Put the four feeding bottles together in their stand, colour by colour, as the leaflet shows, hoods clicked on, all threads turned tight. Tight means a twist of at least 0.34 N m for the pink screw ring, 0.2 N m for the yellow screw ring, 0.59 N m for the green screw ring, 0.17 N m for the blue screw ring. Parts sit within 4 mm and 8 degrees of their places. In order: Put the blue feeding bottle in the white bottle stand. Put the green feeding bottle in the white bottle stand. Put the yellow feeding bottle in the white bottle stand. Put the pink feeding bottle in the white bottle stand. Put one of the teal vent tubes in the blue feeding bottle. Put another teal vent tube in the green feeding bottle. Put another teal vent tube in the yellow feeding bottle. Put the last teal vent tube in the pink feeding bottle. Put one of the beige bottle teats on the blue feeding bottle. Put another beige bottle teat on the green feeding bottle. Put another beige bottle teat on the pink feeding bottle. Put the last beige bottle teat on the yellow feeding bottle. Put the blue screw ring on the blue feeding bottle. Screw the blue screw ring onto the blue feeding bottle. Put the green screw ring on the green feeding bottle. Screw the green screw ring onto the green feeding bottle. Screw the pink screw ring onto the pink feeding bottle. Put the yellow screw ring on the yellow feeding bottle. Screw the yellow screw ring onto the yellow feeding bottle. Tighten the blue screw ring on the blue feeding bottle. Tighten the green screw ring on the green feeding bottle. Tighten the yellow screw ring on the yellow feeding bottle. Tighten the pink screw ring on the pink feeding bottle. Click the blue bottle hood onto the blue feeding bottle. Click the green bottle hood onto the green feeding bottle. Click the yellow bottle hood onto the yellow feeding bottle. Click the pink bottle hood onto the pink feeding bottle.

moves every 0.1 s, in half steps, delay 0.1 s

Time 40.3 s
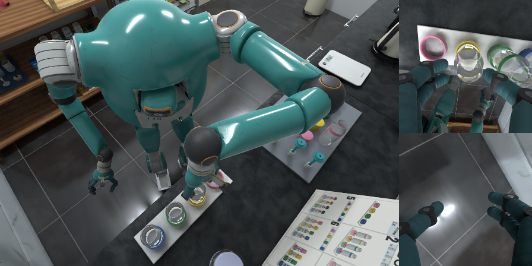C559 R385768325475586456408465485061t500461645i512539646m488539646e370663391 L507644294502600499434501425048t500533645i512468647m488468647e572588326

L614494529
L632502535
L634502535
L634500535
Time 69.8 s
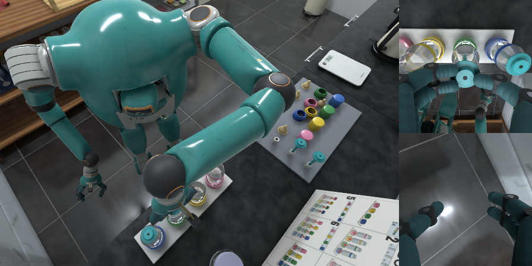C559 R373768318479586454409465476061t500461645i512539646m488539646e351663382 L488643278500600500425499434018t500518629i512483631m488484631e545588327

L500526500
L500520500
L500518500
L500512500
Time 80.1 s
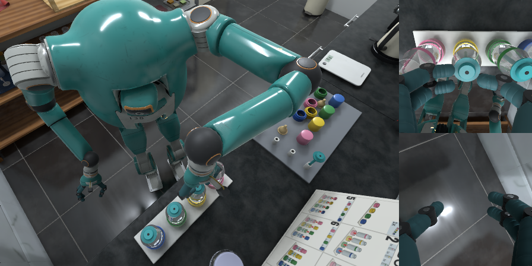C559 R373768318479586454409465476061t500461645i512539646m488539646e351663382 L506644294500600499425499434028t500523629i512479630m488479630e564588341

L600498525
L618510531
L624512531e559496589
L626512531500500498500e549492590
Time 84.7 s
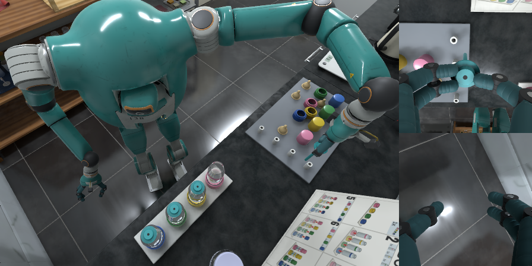C559 R373768318479586454409465476061t500461645i512539646m488539646e351663382 L593637320500600500425500434018t500519629i512483631m488484631e587582394

L374468483
L374472483
L372472483
L372472483
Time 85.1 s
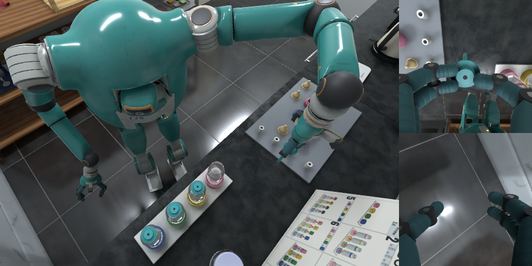C559 R373768318479586454409465476061t500461645i512539646m488539646e351663382 L562630315501600500425501434018t500519629i512483631m488484631e585579383

L374474483e477486428
L376474483
L382482485
L392490487
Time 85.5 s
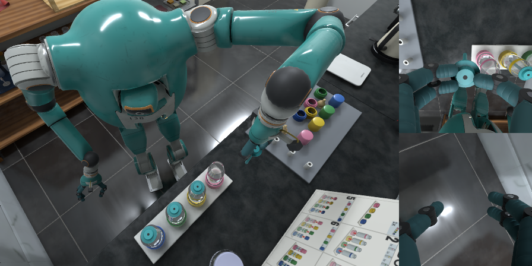C559 R373768318479586454409465476061t500461645i512539646m488539646e351663382 L535624311501600500425501434018t500519630i512483631m488484631e579577366

L422496491i500506497m500504498
L452498492500500502500
L478500496
L494500500500500502500
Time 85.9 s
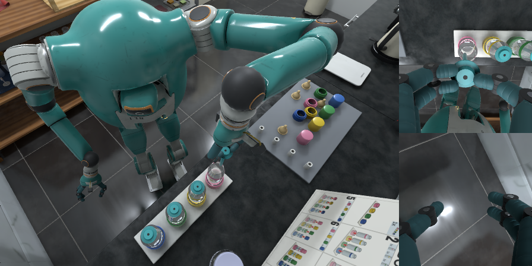C559 R373768318479586454409465476061t500461645i512539646m488539646e351663382 L520623309501600500425501434018t500519630i512483631m488484631e574576357

Lt500497498i500504498m500503499
hold
L502504500
L500514500
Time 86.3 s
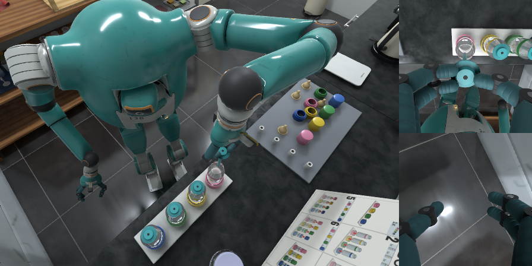C559 R373768318479586454409465476061t500461645i512539646m488539646e351663382 L520623309500600500425500434018t500519630i512483631m488484631e575576357

L500528500
L500548500498500502500e506516504
L498562500
L498566502
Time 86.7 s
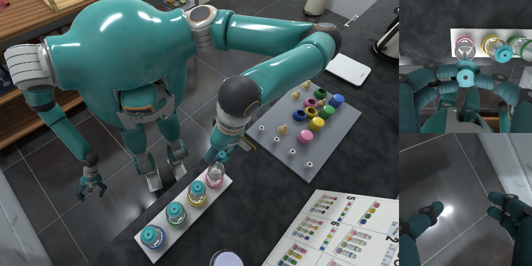C559 R373768318479586454409465476061t500461645i512539646m488539646e351663382 L520629309500600500425500434018t500519630i512483630m488484631e575579358

L498566500498500500500
L500556500
L500546500
L500536500
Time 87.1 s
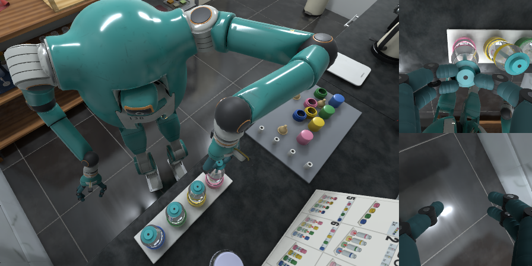C559 R373768318479586454409465476061t500461645i512539646m488539646e351663382 L519643309500600499425499434018t500519630i512483630m488484631e577585357

L500528500
L498522500
L500518500
L500510500
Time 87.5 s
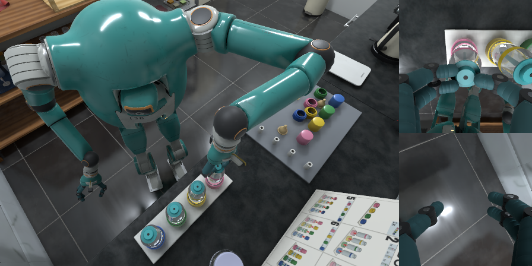C559 R373768318479586454409465476061t500461645i512539646m488539646e351663382 L519650309499600499425499434018t500519630i512483630m488484631e577589357

hold
Lt500495498i500504498
Li500505498m500503499
Lt500496499i500504499
Lt500499500i500501500m500501500
Lt500501500i500499500m500499500
L502504500t500503500i500498500m500498500
L502500500t500504500i500496500m500496500
L500480500t500504501i500495501m500495501
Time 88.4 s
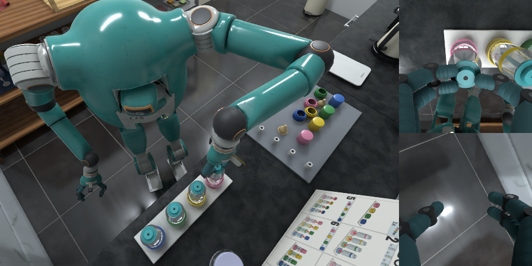C559 R373768318479586454409465476061t500461645i512539646m488539646e351663382 L519650309500600498425499434021t500521629i512483630m488484629e577589357

L500460500502500500500t500503500
L500450500t500501500m500496500
L500456500502500498500m500498500
L500472500i500499500
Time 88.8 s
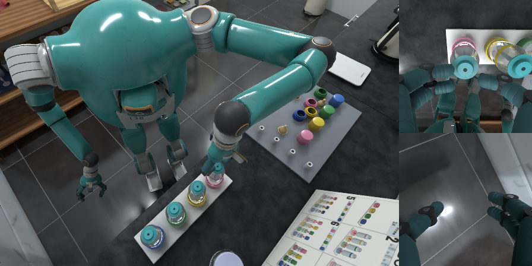C559 R373768318479586454409465476061t500461645i512539646m488539646e351663382 L519642309500600499425499434029t500524629i512478630m488479630e576585357

hold
hold
hold
Lt500502503i500498503m500497503
Lt500511511i500487511m500487511
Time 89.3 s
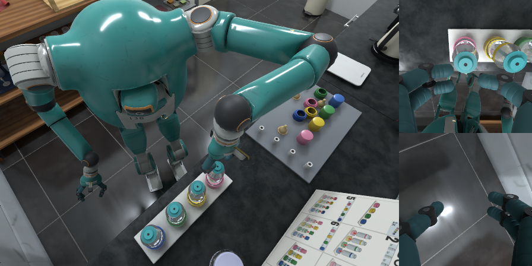C559 R373768318479586454409465476061t500461645i512539646m488539646e351663382 L519640309500600500425500434030t500524630i512477631m488478631e576584357

Lt500529517i500469517m500468517
Lt500539514i500461513m500461514
Lt500537505i500467505m500467505
Lt500523499
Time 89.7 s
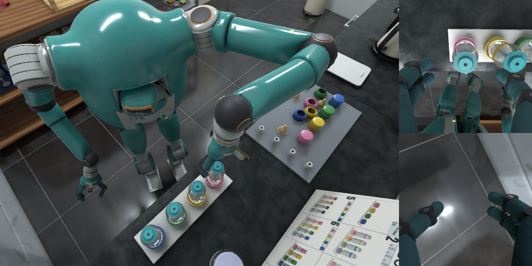C559 R373768318479586454409465476061t500461645i512539646m488539646e351663382 L519640309500600500425500434100t500559648i512441648m488442649e576584357

Li500489498m500489498
hold
hold
L506500504500498500500t500492500i500508500m500509500
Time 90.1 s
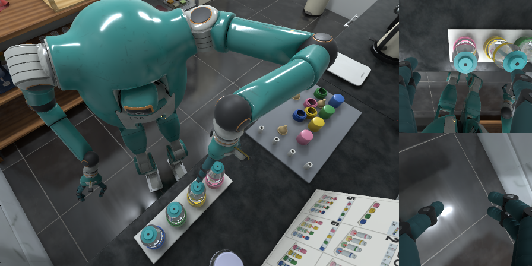C559 R373768318479586454409465476061t500461645i512539646m488539646e351663382 L519640309500600500425500434126t500574646i512427647m488427647e576584357

L514502510500496500500t500489500i500512500m500512500
L528504520500492502500t500490499i500511499m500511499e516492532
L542504530500488500500t500492499i500510499m500510499
L556504540500486500500t500493500i500511500m500511500
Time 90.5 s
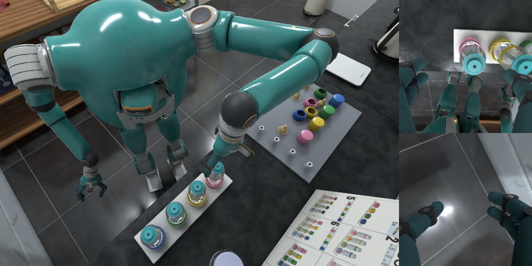C559 R373768318479586454409465476061t500461645i512539646m488539646e351663382 L524641312500600500428500430107t500563646i512439647m488440647e578583361

L564506545500484500500t500494500i500513500m500512500
L568512547500484500500t500494500i500513500m500513500
L570518549502484500500t500493499i500512500m500512500
L572522551502484500500t500492499i500512500m500512500
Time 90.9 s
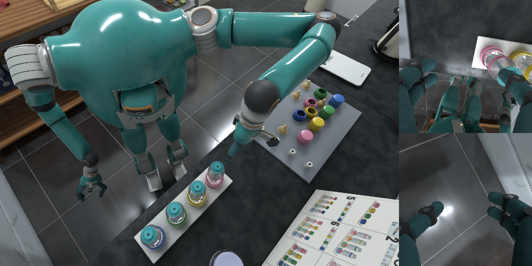C559 R373768318479586454409465476061t500461645i512539646m488539646e351663382 L540643324500600500438500421080t500553646i512456646m488456646e586582382

L572524549500484500500t500492500i500512500m500512500
L572524549500484500500t500491500i500512500m500512500
L570524549500484498500t500490500i500505500m500505500
L570524549500484498500t500490500i500505500m500505500
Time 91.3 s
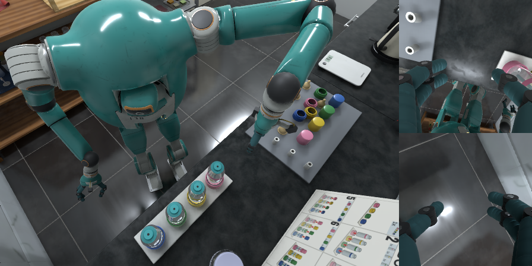C559 R373768318479586454409465476061t500461645i512539646m488539646e351663382 L555648335500600500449500414057t500543645i512469647m488469647e587580402

L570526549500484500500t500488500
L570530549500484500500t500499500i500501500m500502500
L570532549502484500500t500497499i500505499m500505499
L570532549502484500500t500495500i500501500m500501500
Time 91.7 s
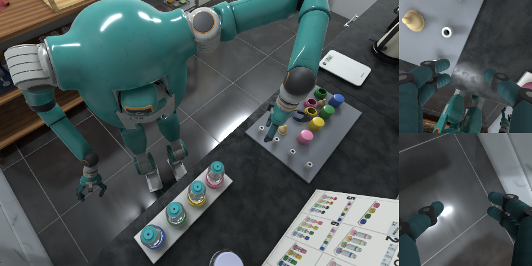C559 R373768318479586454409465476061t500461645i512539646m488539646e351663382 L570655347499600500460500409047t500535645i512471646m488472646e584576417

L568532549500484498500t500496500i500502500m500502500
L566530547500486498500i500499500m500499500
L564530545500486500500t500499500i500501500m500501500
L554526540500484500500t500495499i500503499m500503499
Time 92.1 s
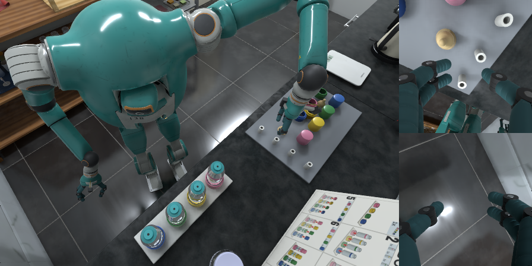C559 R373768318479586454409465476061t500461645i512539646m488539646e351663382 L585662357499600500470500405041t500531645i512473646m488473646e581573425

L544520532500486498500t500499500i500501500m500501500
L530514520500492498500t500499500i500499500m500498500
L516508510500494500500i500498501
L508504506
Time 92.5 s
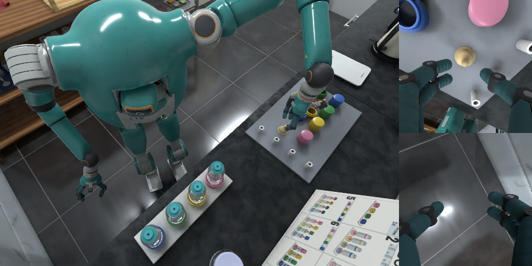C559 R373768318479586454409465476061t500461645i512539646m488539646e351663382 L591665362500600500477500403039t500529645i512473646m488474646e580572427

hold
hold
hold
L498512496
L496526492
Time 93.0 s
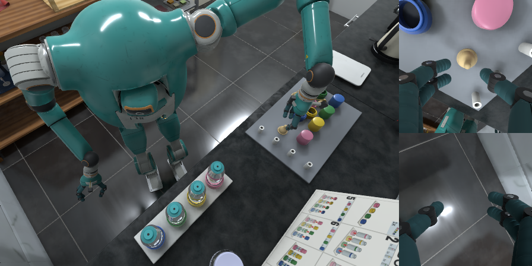C559 R373768318479586454409465476061t500461645i512539646m488539646e351663382 L592665363500600500478500402040t500529645i512472647m488472646e579572427

L496542492
L498550496
L500542500
L500526500
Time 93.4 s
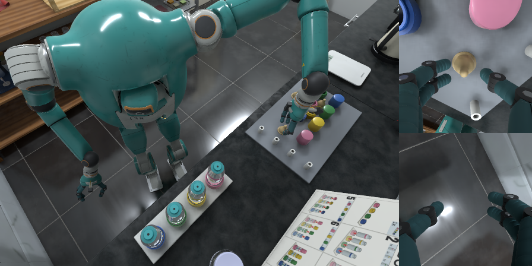C559 R373768318479586454409465476061t500461645i512539646m488539646e351663382 L591673361500600501478500402040t500529645i512472647m488472646e582575423

L500512500
hold
L500500500
hold
Lt500497501i500505500m500503501
Lt500496501m500504501
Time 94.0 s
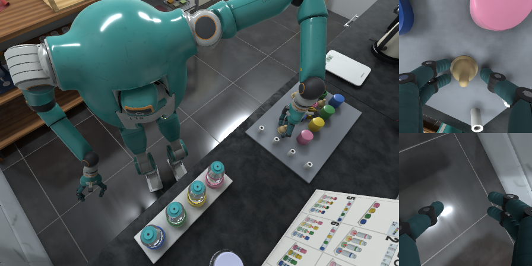C559 R373768318479586454409465476061t500461645i512539646m488539646e351663382 L591677361500600500478500402040t500529645i512472647m488472646e583577422

Lt500496500i500505500m500505500
Lt500494500i500505500m500506500
Lt500494500i500505500m500506500
Lt500495500i500506500m500505500
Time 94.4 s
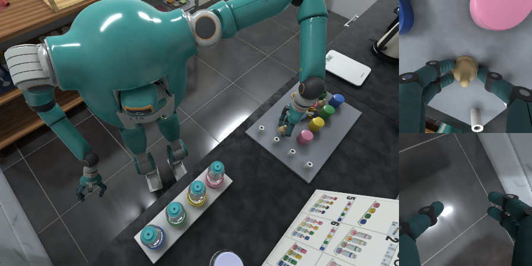C559 R373768318479586454409465476061t500461645i512539646m488539646e351663382 L591677361500600500478500402030t500524646i512478647m488477647e583577422

Lt500501500i500501500m500506500
Lt500496499i500503499m500503499
L500498500t500493498i500504498m500503498
L500486500
L500466500t500493498i500504499m500504499
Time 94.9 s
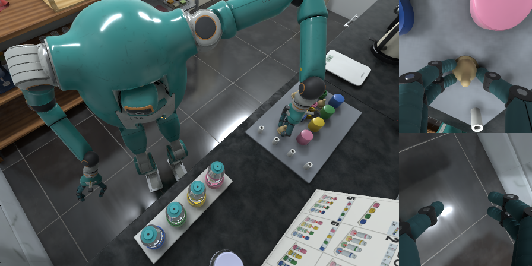C559 R373768318479586454409465476061t500461645i512539646m488539646e351663382 L591677361500600500478500402026t500522646i512480647m488480647e583577422

L496444496i500505499m500505499
L486430490
L462436470
L436448449
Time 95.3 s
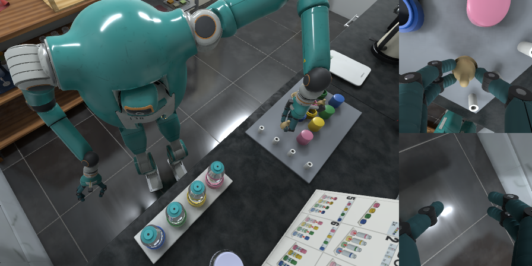C559 R373768318479586454409465476061t500461645i512539646m488539646e351663382 L589664360500600500478500402024t500521646i512480647m488480647e580572425

L417456431
L407456425
L403456423e523524424
L403458425e519518410
